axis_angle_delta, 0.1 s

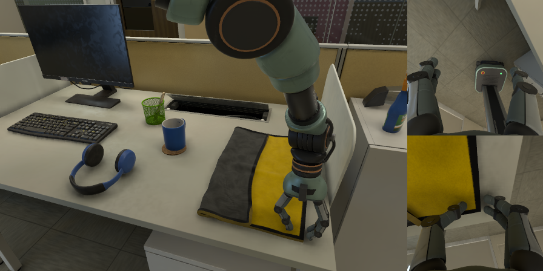R -52 -699 769, -18 8 -98, -78 -62 9, 29, tips 0 -23 144, 12 23 146, -12 23 146. L 544 237 892, 0 0 -100, 0 -100 0, 126, tips 0 75 145, 12 -74 147, -12 -74 147. Camera -318 -329 1272, 77 -37 -52, -45 -89 -3

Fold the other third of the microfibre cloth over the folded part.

right position: 0.0 0.0 -0.4; rotation: -0.88 -0.48 0.01 1.1; gripper: 3.0; thumb: 0.0 -0.1 0.1; index: 0.0 0.1 0.1; middle: 0.0 0.0 0.0
left position: 0.1 0.1 0.0; rotation: -0.47 -0.88 -0.05 0.1
